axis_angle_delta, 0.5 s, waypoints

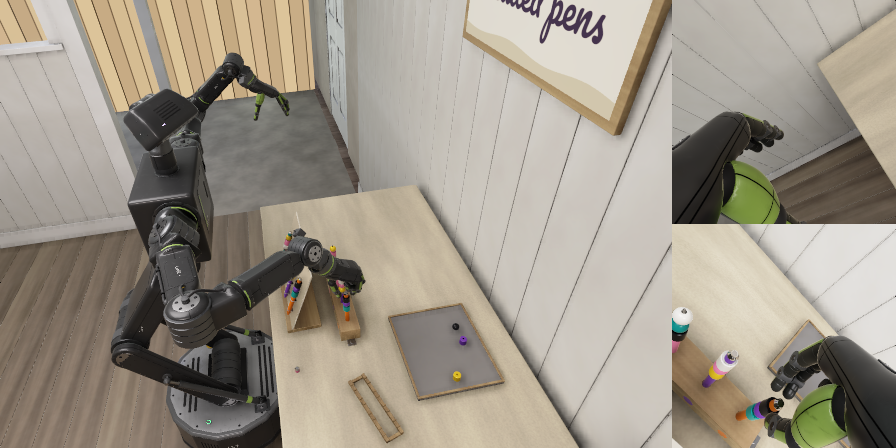R 454 -331 157, -1 -1 -100, 97 23 -1, 21, tips 15 28 124, 24 65 126, 6 65 125, -10 40 66, -21 39 59. L 338 431 348, 0 0 -100, -99 -10 0, 96, tips 15 12 123, 21 -106 124, 4 -106 125, -13 -107 122, -28 -104 102. Base. Camera 311 -1145 1035, 12 78 -62, 98 -19 -5

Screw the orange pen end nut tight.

right position: 0.1 -0.1 0.0; rotation: 0.05 -0.01 1.00 11.9; gripper: 2.0; thumb: 0.0 0.2 0.0; index: 0.0 -0.3 0.0; middle: 0.0 -0.3 0.0; ring: 0.0 0.0 0.0; little: 0.0 0.0 0.0
left position: 0.0 0.0 0.0; thumb: 0.0 0.0 0.0
base: 0.0 0.0 0.0
